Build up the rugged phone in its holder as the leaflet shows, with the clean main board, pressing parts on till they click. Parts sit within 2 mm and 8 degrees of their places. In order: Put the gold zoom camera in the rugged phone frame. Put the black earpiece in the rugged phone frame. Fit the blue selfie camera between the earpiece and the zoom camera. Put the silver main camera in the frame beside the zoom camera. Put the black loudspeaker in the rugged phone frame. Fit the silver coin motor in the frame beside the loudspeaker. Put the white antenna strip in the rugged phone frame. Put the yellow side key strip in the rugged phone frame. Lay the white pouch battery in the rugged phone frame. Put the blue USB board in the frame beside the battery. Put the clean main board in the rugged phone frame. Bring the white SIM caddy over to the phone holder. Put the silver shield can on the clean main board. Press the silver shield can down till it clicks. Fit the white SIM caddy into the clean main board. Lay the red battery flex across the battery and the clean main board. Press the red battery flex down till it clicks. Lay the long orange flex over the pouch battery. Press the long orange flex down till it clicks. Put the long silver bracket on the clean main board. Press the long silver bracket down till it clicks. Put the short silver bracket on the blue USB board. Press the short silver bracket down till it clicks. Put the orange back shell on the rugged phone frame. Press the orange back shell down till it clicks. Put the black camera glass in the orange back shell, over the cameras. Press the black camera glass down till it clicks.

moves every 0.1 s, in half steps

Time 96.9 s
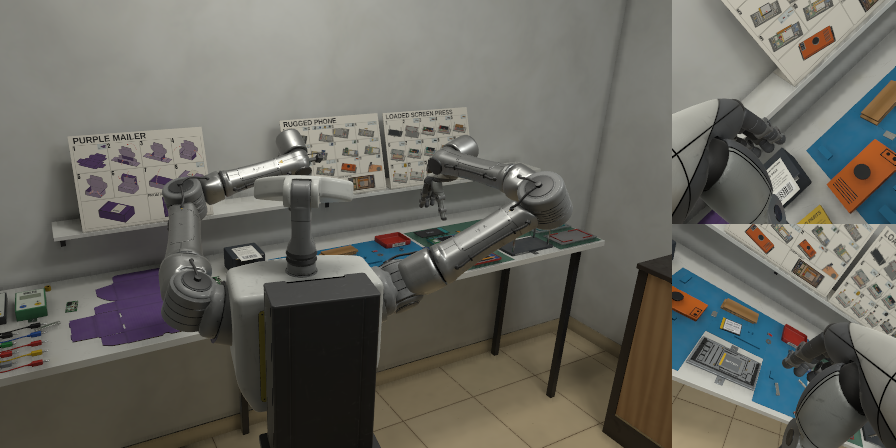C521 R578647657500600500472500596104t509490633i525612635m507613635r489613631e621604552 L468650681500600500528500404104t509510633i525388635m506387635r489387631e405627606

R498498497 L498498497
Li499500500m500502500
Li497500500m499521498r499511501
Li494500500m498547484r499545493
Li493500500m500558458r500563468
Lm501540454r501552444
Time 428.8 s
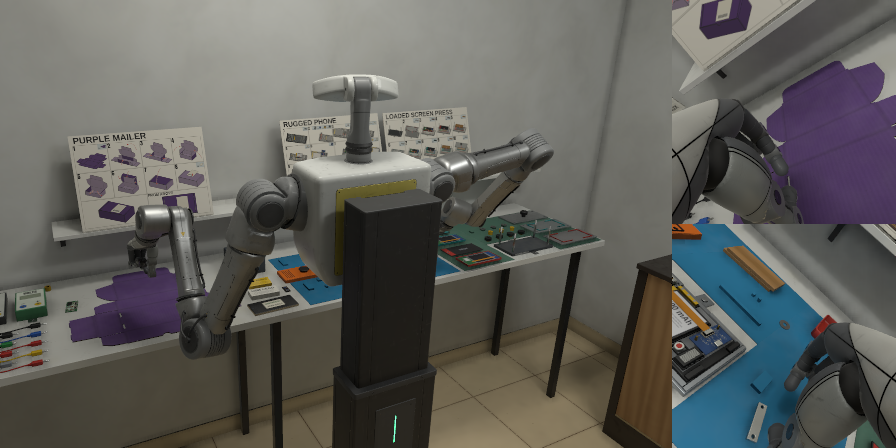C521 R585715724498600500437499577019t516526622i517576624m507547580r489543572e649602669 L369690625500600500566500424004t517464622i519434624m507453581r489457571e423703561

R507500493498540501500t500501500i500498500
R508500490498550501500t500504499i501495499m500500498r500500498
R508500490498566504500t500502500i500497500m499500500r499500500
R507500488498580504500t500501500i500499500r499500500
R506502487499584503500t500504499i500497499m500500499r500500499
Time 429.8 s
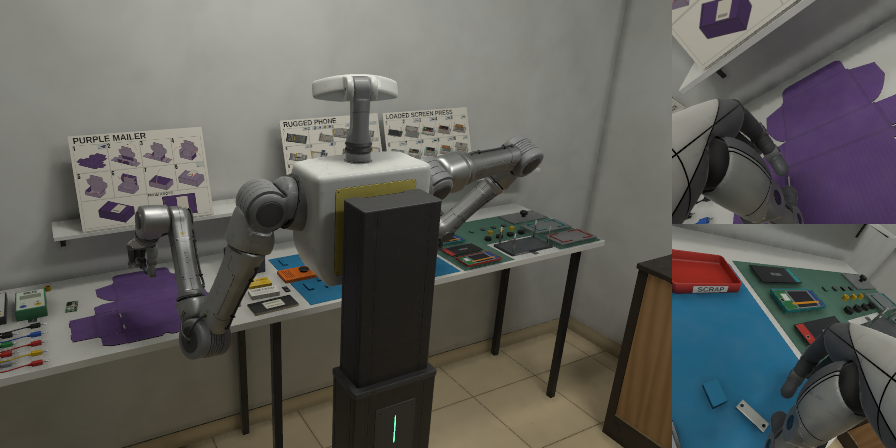C521 R588715720491599506554500584006t517535622i518568624m507547580r489543571e645610676 L369690624500600500565500424004t517464622i519434624m507453581r489457571e423703561

R500502493503542501500t500500501i500499500m500500501r500500501
R499502496502526499500t500499500m500500501r500500501
hold
R498498497
hold
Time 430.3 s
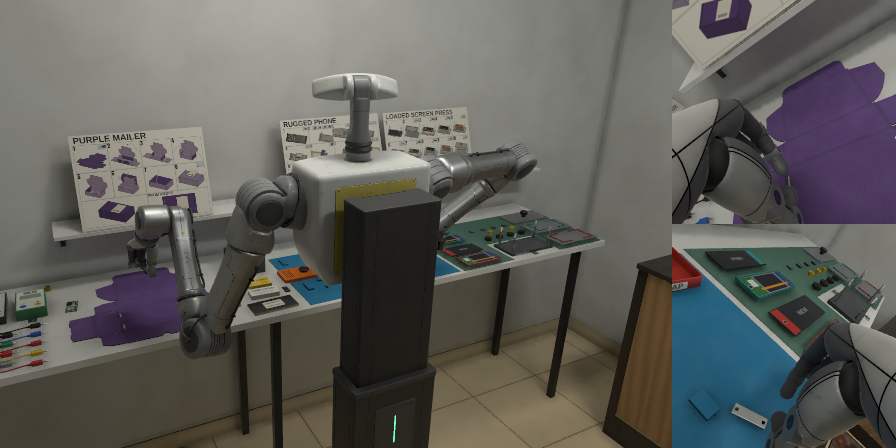C521 R588716720492599508571500571006t517535622i518567624m507547580r489543572e642614679 L369690624500600500565500424004t517464622i519434624m507453581r489457571e424702561

hold
R495506503
R489514509
R486520512
R485526510
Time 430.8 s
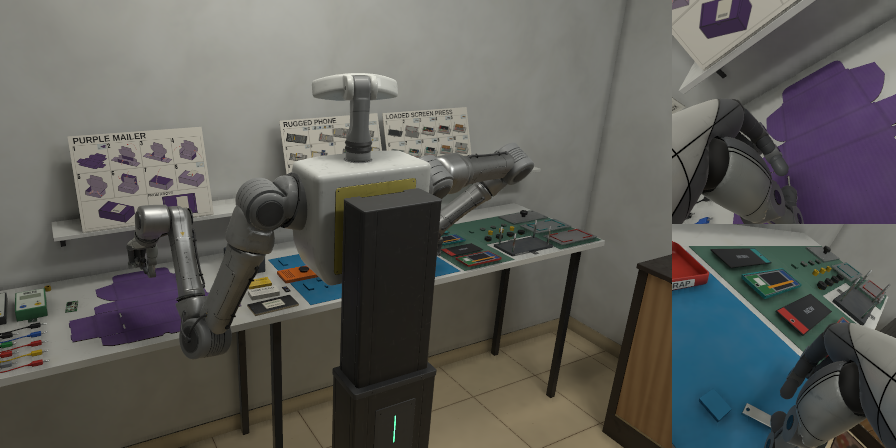C521 R586719722492599508570500571006t517535622i518567624m507547580r489543572e641617681 L369690624500600500566500424004t517464622i519434624m507453581r489457571e424702561

R488528508500502500500
R493528504
R498524501500500500500
R501520497
R501514497
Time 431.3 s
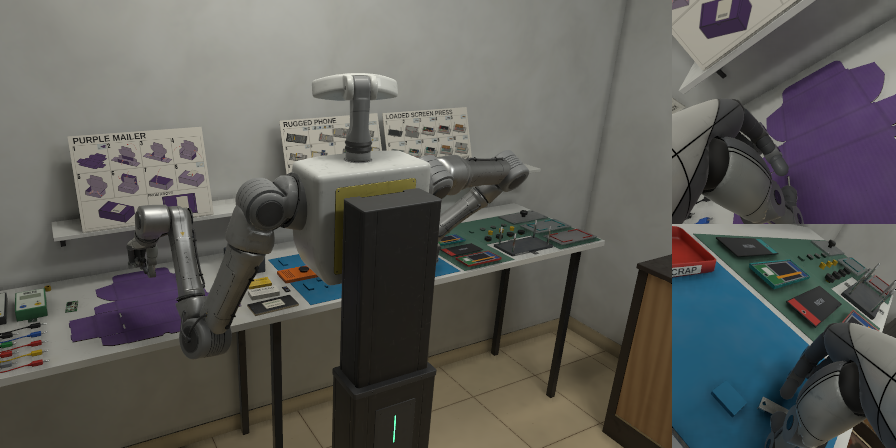C521 R585725723492599508571500571006t517535622i518567624m507547580r489543572e639623683 L369690624500600500565500424004t517464622i519434624m507453581r489457571e424702561

R499510496
hold
hold
hold
Rt500503500i500496500
Rt501504500i501495500
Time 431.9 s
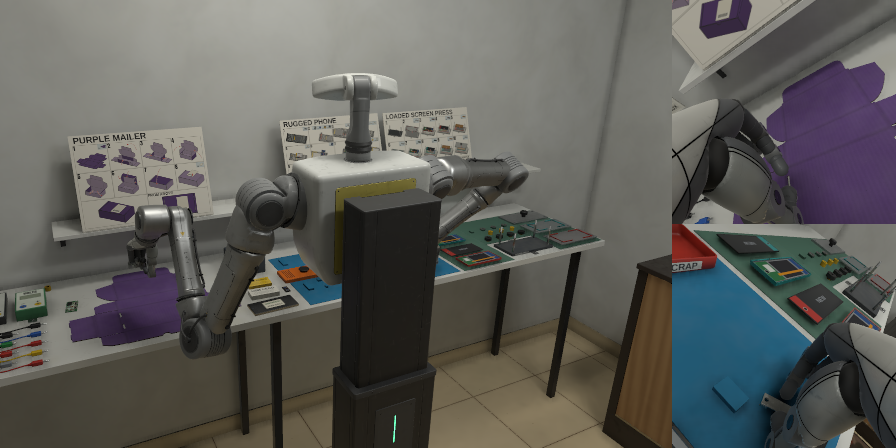C521 R585727723492599508571500571004t517536622i518565624m507547580r489543572e638624683 L369690624500600500565500424004t517464622i519434624m507453581r489457571e424702561

Rt501504500i501495500
Rt501504500i501495500
Rt500504500i500495500
Rt500501500i500497500
R499500498t500502499i500497498m500500499r500500499
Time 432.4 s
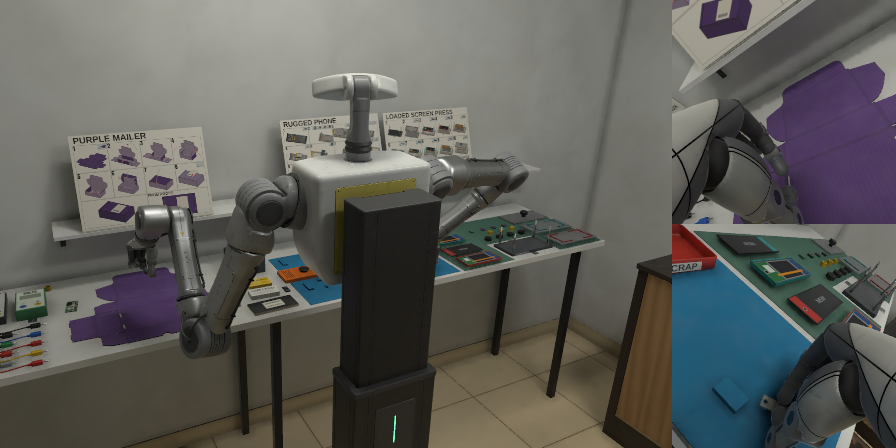C521 R585727723492599508571500571000t518539623i519560625m507547580r489543572e638624683 L369690624500600500565500424004t517464622i519434624m507453581r489457571e424702561

Rt500505498i501496497m500500497r500500497
Rm500500496
Rt501506498i501496498r500500497
Rt500505499m500500497r500500497
Ri500496499m500500497r500500497
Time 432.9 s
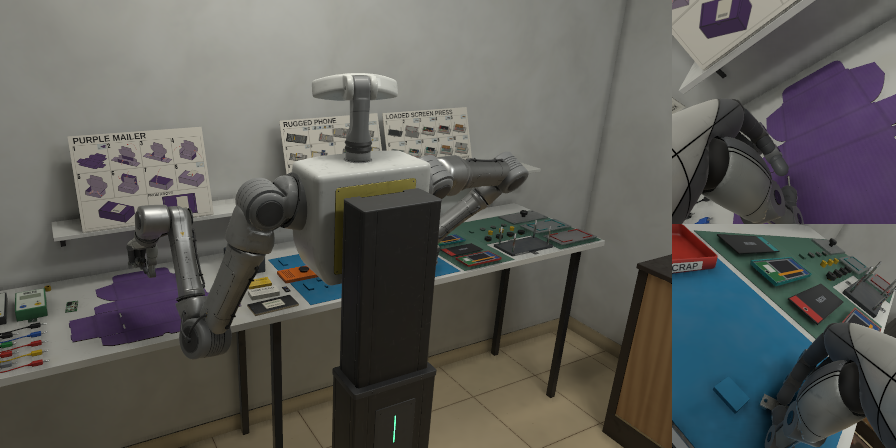C521 R584727723492599508571500571000t518540622i520559623m507547576r489543567e638625683 L369690624500600500565500424004t517464622i519434624m507453581r489457571e424702561

hold
R501488497m500500497r500501497
R499470498500498500500
R493458497500482500500t501505498i501495498m500500497r500501498e508464494
R483460497500458500500e514456488
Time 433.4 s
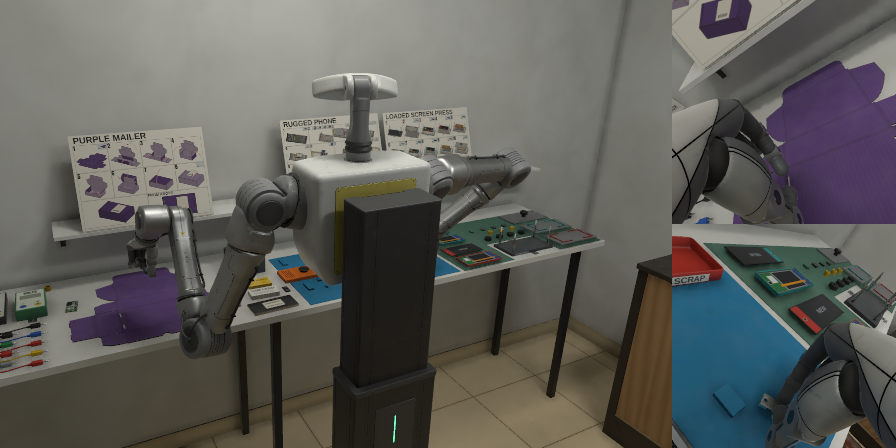C521 R584721723492599507564500577000t518541622i519559624m507547571r489545563e640620682 L369690625500600500565500424004t517464622i519434624m507453581r489457571e424702561

R475466495500436500500m500501498r500501498e520454479
R471472496500422500500e522450476
R469478494501416502500
R468484495499414503500
R468488495499412503500
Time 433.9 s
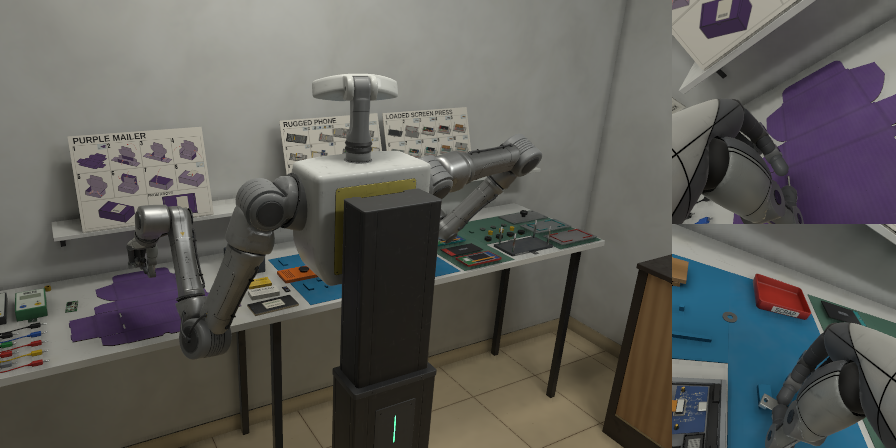C521 R576716722490599501506500600000t518541622i519558624m507548569r489545562e644609677 L369690624500600500565500424004t517464622i519434624m507453581r489457571e424702561

R466486496499412503500
R467488493499412503500
R466490496499412503500
R466492496498412501500
R465492494498412501500
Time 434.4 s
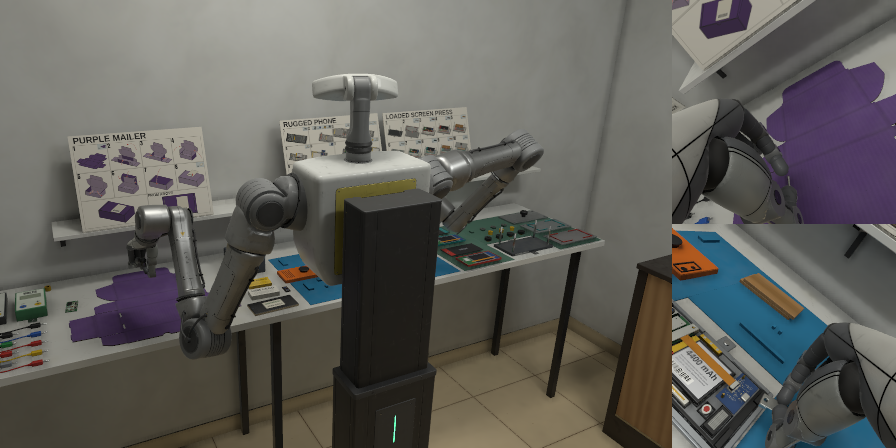C521 R568714721492599493433500574000t518541622i519558624m507548569r489545561e645605676 L369690624500600500566500424004t517464622i519434624m507453581r489457571e424702561

R463492496499414503500
R463492496498414501500e476526536
R463492496498412501500e467532544
R465494494497412499500
R465494494498418501500
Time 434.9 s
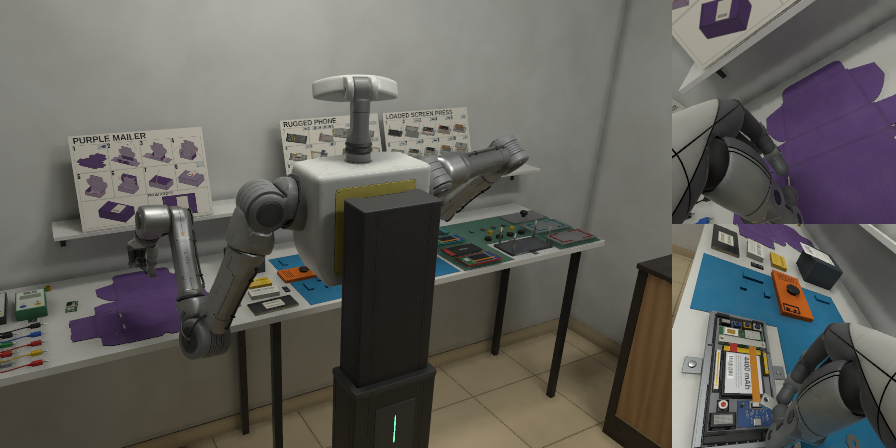C521 R558712719500599489400500497000t518542622i520558624m507548569r489545561e637611685 L369690624500600500565500424004t517464622i519434624m507453581r489457571e423703561

R468494495500426500500
R475494495499438498500
R481494496499454498500
R488496496499472498500
hold
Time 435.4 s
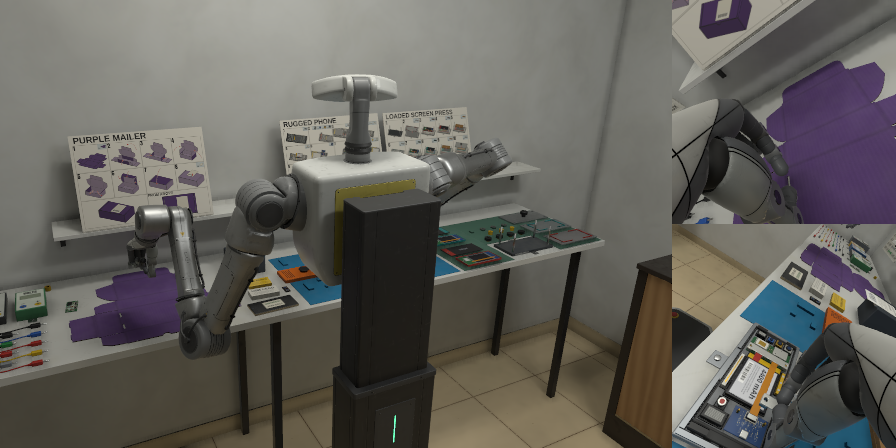C521 R553712719505599490410500457000t518542622i520558624m507548569r489545561e628616694 L369690625500600500565500424004t517464622i519434624m507453581r489457571e423703561

hold
hold
R503506491
R505516482
R507526481
R506530484
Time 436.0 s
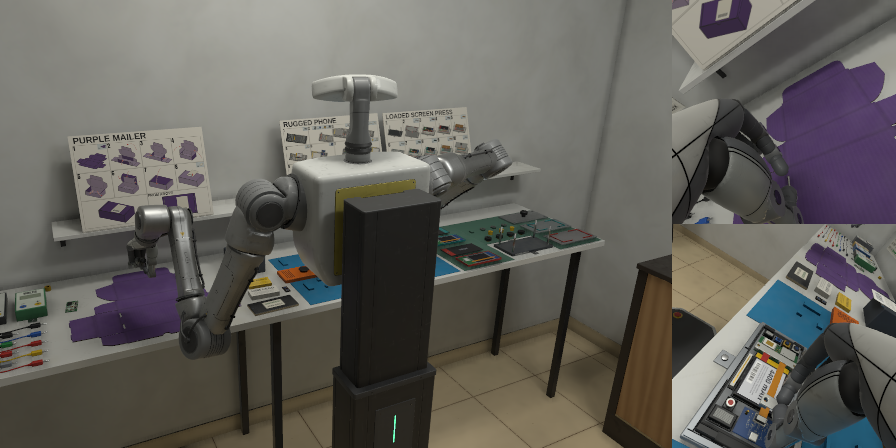C521 R554715716505599490410500456000t518542622i520558624m507548569r489545561e628617694 L369690624500600500566500424004t517464622i519434624m507453581r489457571e423703561

R504530488498500501500
R501524494
R499518498
R501512497
R501506497
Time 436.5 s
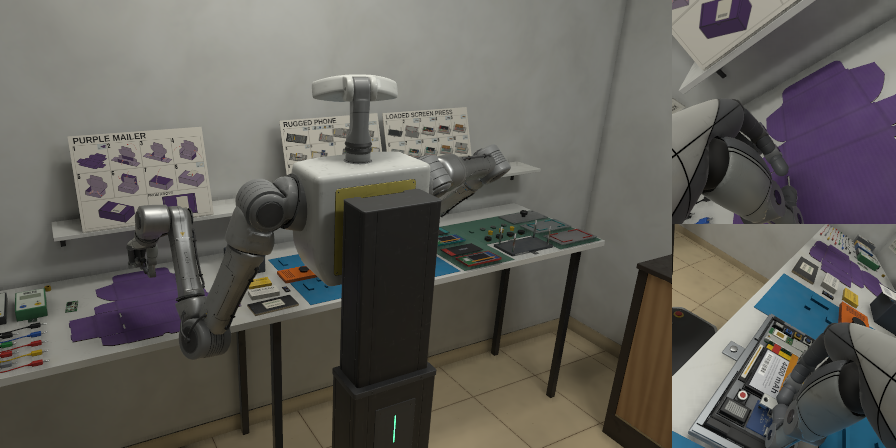C521 R555721715505599489410499456000t518542622i520558624m507548569r489545561e627621694 L369690625500600500565500424004t517464622i519434624m507453581r489457571e423703561

R499502496
hold
R501500497
hold
R500500500
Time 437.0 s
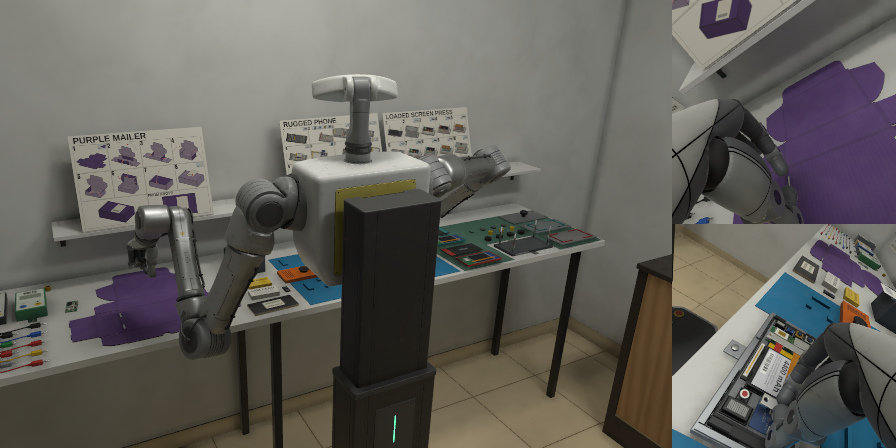C521 R555722715505599489410500456000t518541622i520558624m507548569r489545561e627622694 L369690624500600500565500424004t517464622i519434624m507453581r489457571e423703561

hold
hold
R498498497
hold
hold
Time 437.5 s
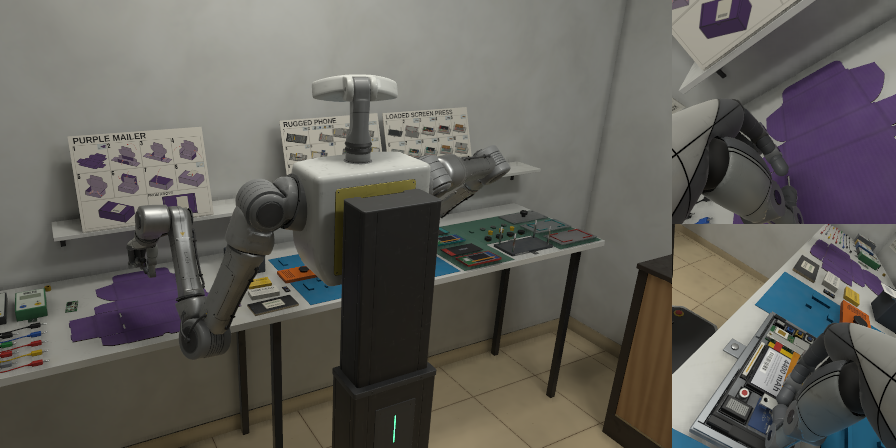C521 R555722715505599489410500456000t518541622i520558623m507548569r489545561e627622694 L369690624500600500565500424004t517464622i519434624m507453581r489457571e423703561

R499498496
hold
R499498498
R499498498
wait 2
R499498498502494499500
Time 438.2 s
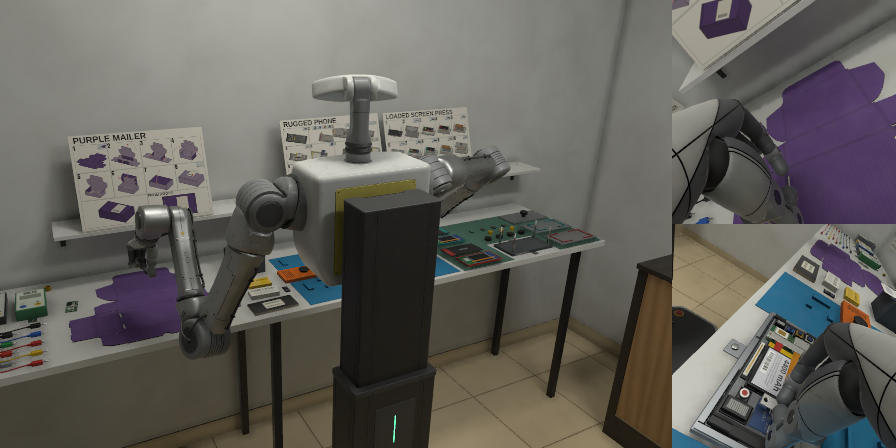C521 R555722715505599489411500455000t518541622i520558624m507548569r489545561e627622694 L369690624500600500565500424004t517464622i519434624m507453581r489457571e423703561

R499498498502490499500
R499498498500498500500
R501500497500508500500
R501500497500512500500
R501498497500512500500
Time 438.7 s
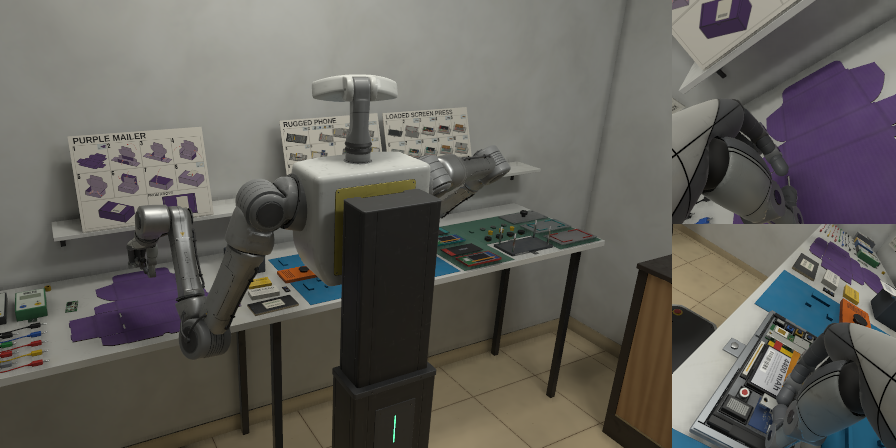C521 R555723715505599489410500457000t518541622i520557623m507548569r489545561e627622694 L369690624500600500565500424004t517464622i519434624m507453581r489457571e423703561

R501498497500504500500
R499500496500494500500
R498500497500492500500
R499498498
hold
hold
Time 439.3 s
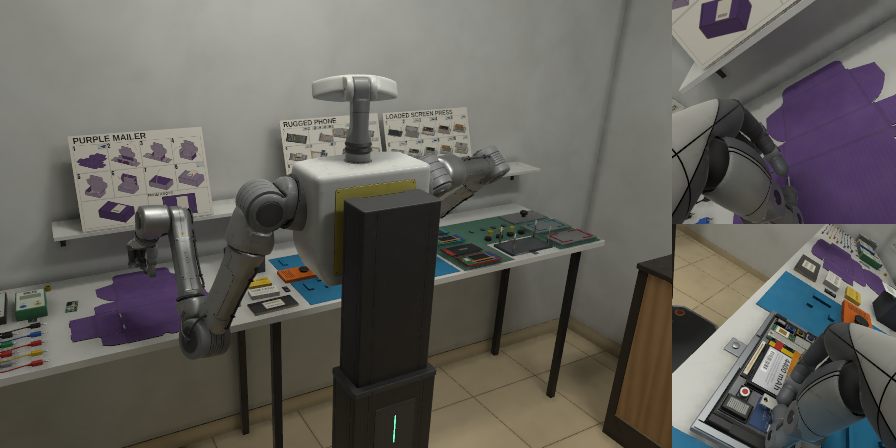C521 R555723715505599489411500455000t518541622i520558624m507548569r489545561e627622694 L369690625500600500565500424004t517464622i519434624m507453581r489457571e423703561

hold
Rt500504499i500497498m500500501r500500501
Rt500499499i500502499m500499505r500499504
Rt499494500i499508500r500499506
Rt499492501i499510501m499500508r500499506
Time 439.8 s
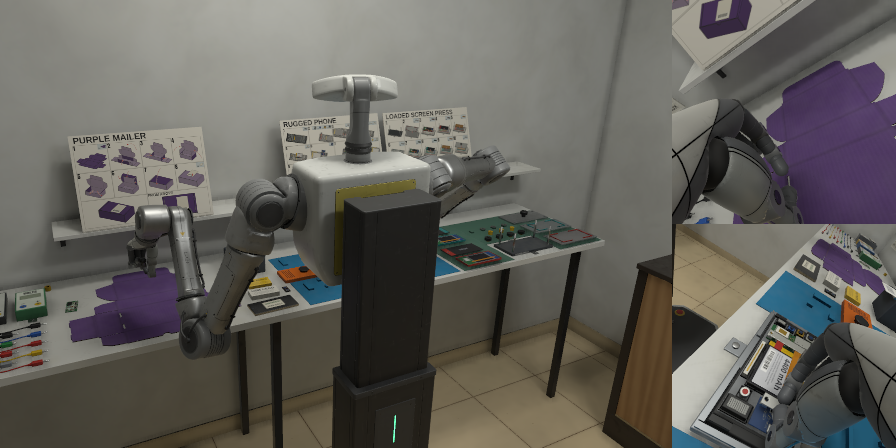C521 R555723715505599489411500455000t518539621i519561623m507547574r489544566e627622694 L369690624500600500565500424004t517464622i519434624m507453581r489457571e423703561

Rt498491501i498511502r500499506
Ri499505500m500500505
Rt500499500i500501500m500500502
hold
R501496497i500499500
R501492497
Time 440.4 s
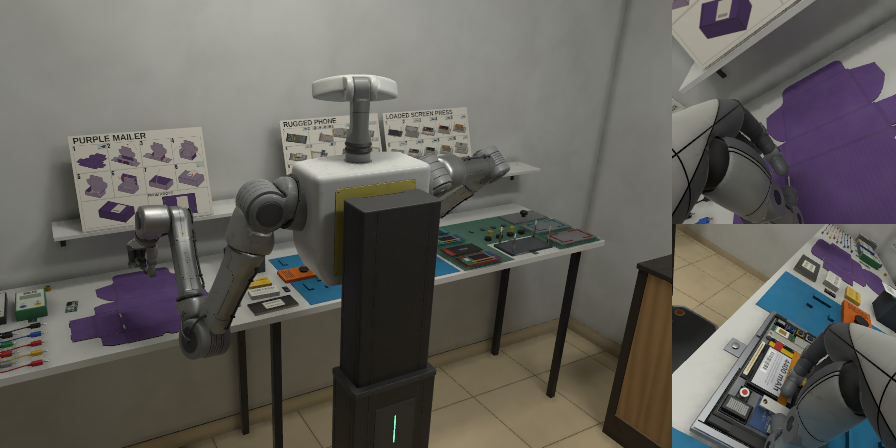C521 R555722715505599489411500455008t517533622i518568624m507547580r489543571e627622694 L369690624500600500565500424004t517464622i519434624m507453581r489457571e423703561

R499488498
R499488498
R501490497
R501494497
hold
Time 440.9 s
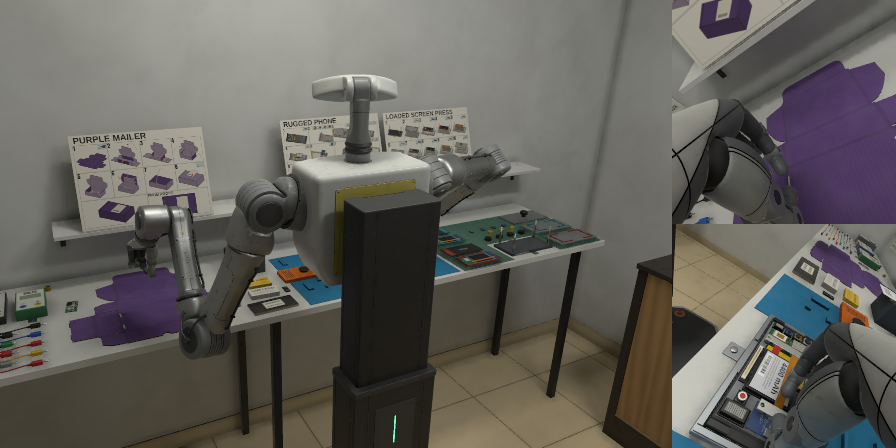C521 R555720715505599489411500455008t517533622i518568624m507547580r489543571e628621694 L369690624500600500565500424004t517464622i519434624m507453581r489457571e423703561

hold
R500498500507500503500t500504500i500496500
R500498500512500507500t501505500i501495500
R500500500514500507500t501505500i501495500
R500500500512500507500t501505500i501495500
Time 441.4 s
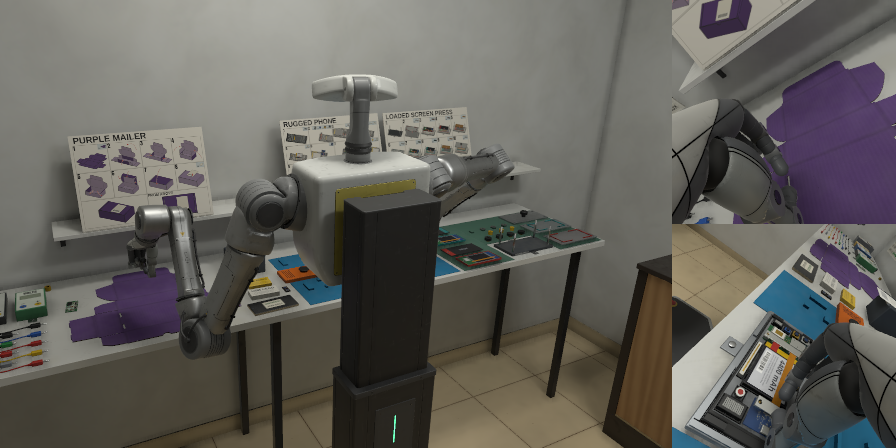C521 R555721716501600497411500455001t518538622i519563624m507547580r489543571e630620692 L369690624500600500565500424004t517464622i519434624m507453581r489457571e423703561

R500502500508500504500t501505500i500495500
R500504500504500502500t501505500i500495500
R500506500503500501500t501505500i500495500
R501508497t500502499i500498499
R501512497t501505498i501495497m500500498r500500498
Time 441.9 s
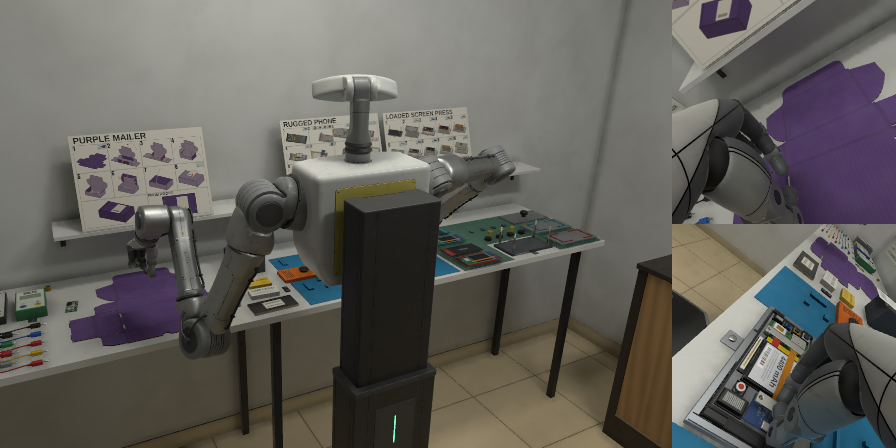C521 R554722717500600500411500455000t519544622i519558623m507547580r489543571e631621691 L369690624500600500565500424004t517464622i519434624m507453581r489457571e423703561

R501518497t501505498i501495498m500500496r500500497
R502522499r500500497
R503524498m500500497r500500497
R503524498m500500497r500500497
R506522498t500505500m500500497r500500497
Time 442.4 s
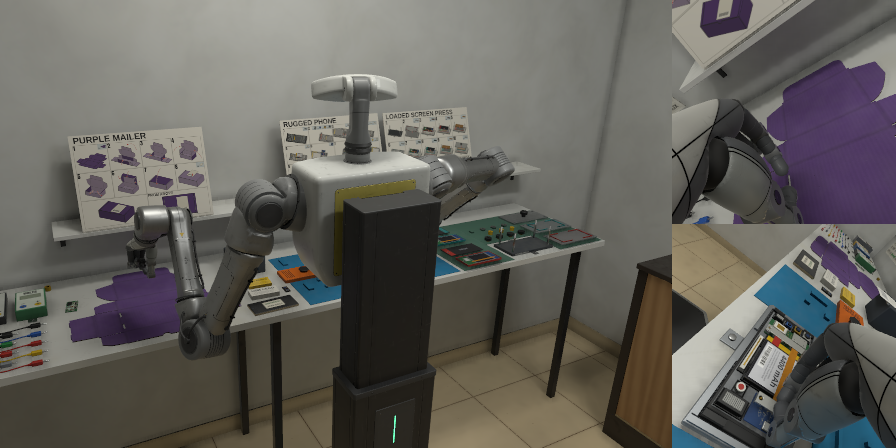C521 R554723716500600500410500456000t519544621i520556621m507547574r489544566e630622692 L369690624500600500566500424004t517464622i519434624m507453581r489457571e423703561

R506514498t500505500m500500497r500500497
R506504498t500505500m500500497r500501497
R506498498m500500497
R503496498m500501498
Rr500502499
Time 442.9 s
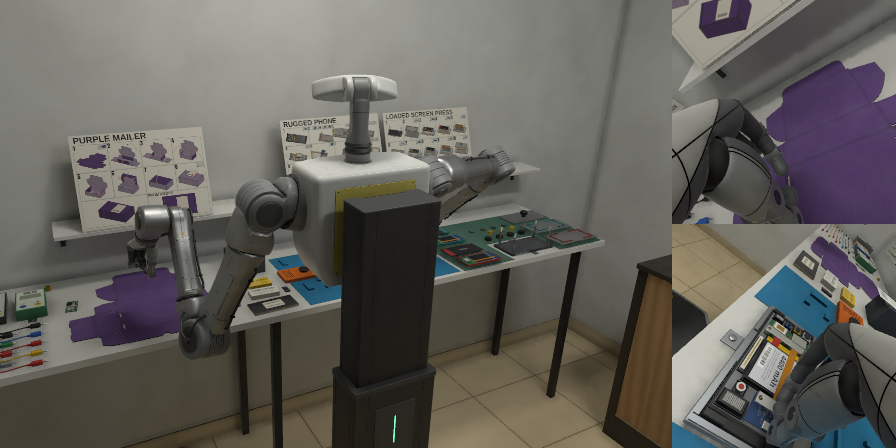C521 R554722717500600500411500455000t519545622i520557623m507548570r489545563e631621691 L369690625500600500565500424004t517464622i519434624m507453581r489457571e423703561

hold
hold
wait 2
R499484498
R500470500t500502499i500497499m500500501r500499501
R497456507t499497499i499503499m500498504r500498505
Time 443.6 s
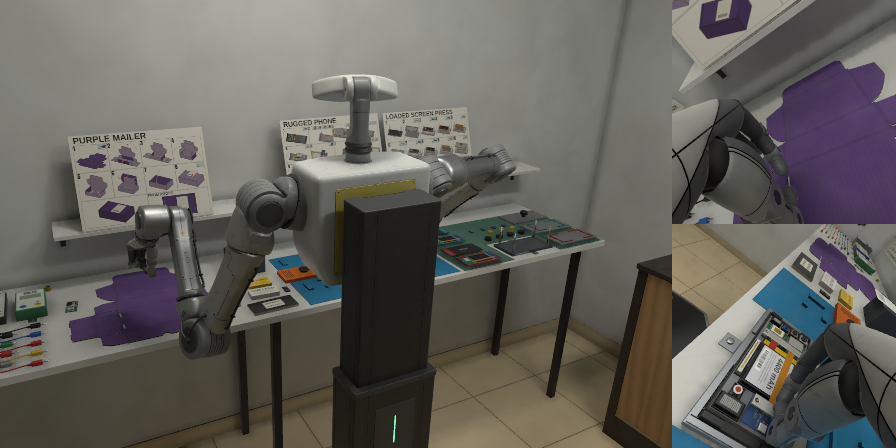C521 R554720717500600500411500455000t519545622i520557624m507548570r489546562e631619691 L369690625500600500565500424004t517464622i519434624m507453581r489457571e423703561

R492452510t499492500i499508500m500497506r500499506
R492456513t499492500i499508500m500500508r500499506
R493468512m500501506r500499505
R496482508
Rm500500502
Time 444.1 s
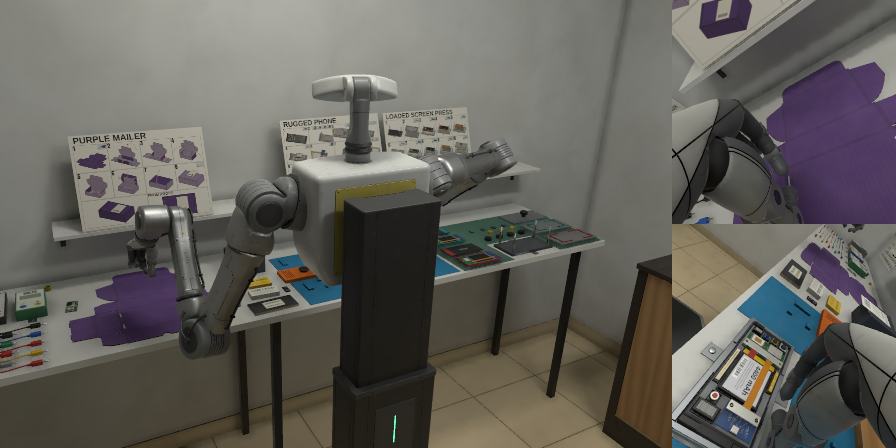C521 R553711720500600500411500455004t517536622i518566624m507547579r489544571e631615691 L369690624500600500565500424004t517464622i519434624m507453581r489457571e423703561

hold
hold
hold
R491494497500510500500t500498500i500502500
R478490496500522500500t499494500i499506500
R464488493500536500500t499491500i499509500
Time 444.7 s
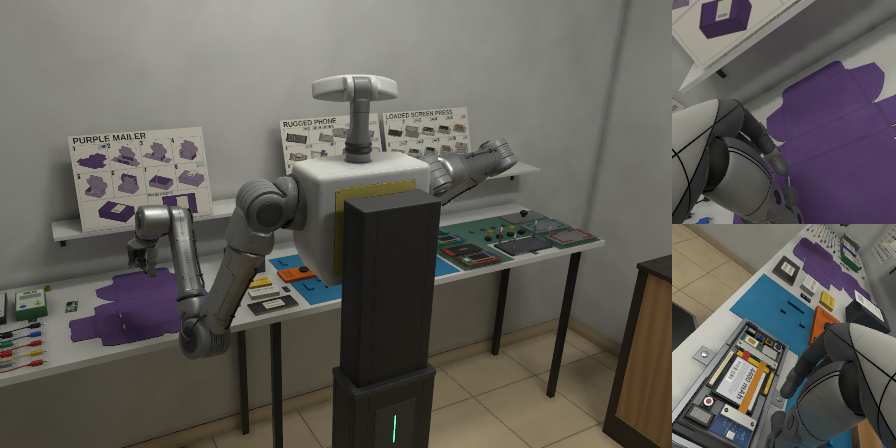C521 R551710720500600500407500462007t517534622i518568624m507547580r489544571e631614691 L369690624500600500565500424004t517464622i519434624m507453581r489457571e423703561

R452490489500548500500t498489500i498510500
R442492488502560499500t499491500i499508500
R438494486502564499500
R450492490501550502500
R468494492502530503500
